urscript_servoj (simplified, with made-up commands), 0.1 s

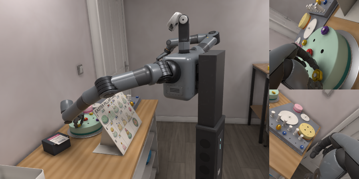R joints 75 127 -77 119 124 -49 -22, 458 -458 321, -1 0 -100, 90 43 -1, 22, tips 17 20 124, 26 73 125, 6 43 75, -13 40 67. L joints 59 72 -94 62 -11 45 56, 636 371 89, 31 -1 -95, -28 95 -10, 13, tips 16 -26 123, 25 -66 125, 6 -45 63, -14 -42 57. Torso joints 732. Base. Camera -424 1126 671, 58 -76 -29, -81 -58 -8
right: servoj([1.3124, 2.2116, -1.3443, 2.0784, 2.1627, -0.8615, -0.3860])
right: rq_move(196)
right: set_thumb([0.017, 0.020, 0.124])
right: set_index([0.026, 0.073, 0.125])
right: set_middle([0.006, 0.043, 0.075])
right: set_ring([-0.013, 0.040, 0.067])
left: servoj([1.0262, 1.2644, -1.6463, 1.0868, -0.1911, 0.7784, 0.9773])
left: rq_move(220)
left: set_thumb([0.016, -0.026, 0.123])
left: set_index([0.025, -0.066, 0.125])
left: set_middle([0.006, -0.045, 0.063])
left: set_ring([-0.014, -0.042, 0.057])
set_torso([0.732])
set_base([0.000, 0.000, 0.0000])

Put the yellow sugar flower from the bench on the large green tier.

right: servoj([1.3132, 2.2137, -1.3448, 2.0789, 2.1644, -0.8618, -0.3879])
right: rq_move(195)
right: set_thumb([0.017, 0.019, 0.124])
right: set_middle([0.006, 0.044, 0.074])
right: set_ring([-0.013, 0.040, 0.066])
left: servoj([1.0533, 1.2955, -1.6516, 1.1189, -0.2141, 0.7820, 1.0066])
left: rq_move(213)
left: set_thumb([0.016, -0.023, 0.123])
left: set_index([0.025, -0.067, 0.125])
left: set_ring([-0.013, -0.043, 0.056])
set_base([0.000, 0.000, 0.0003])
